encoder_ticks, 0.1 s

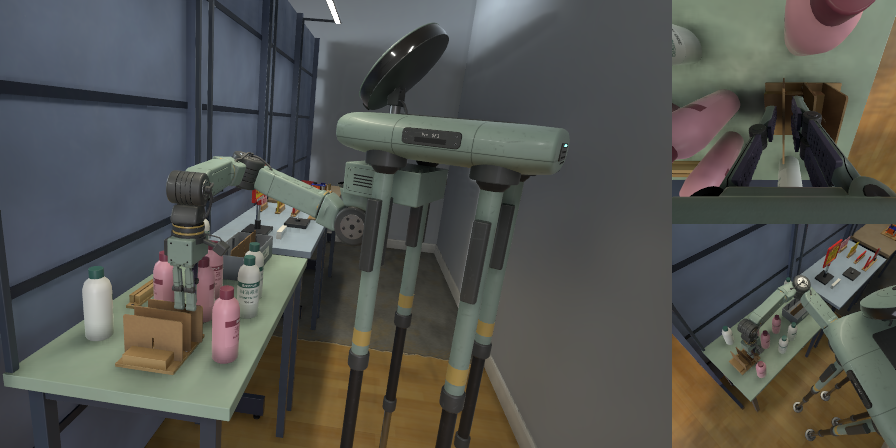R joints -14 107 -85 108 -73 89 -85, 386 438 111, 0 0 -100, -46 89 0, 19. Torso joints 608. Base. Camera -289 957 517, 51 -83 -25, -84 -54 9
1890,3261,1077,3279,1221,3062,1086,19,608,0,0,2048

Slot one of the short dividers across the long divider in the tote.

1889,3249,1060,3287,1203,3048,1091,0,608,0,0,2048
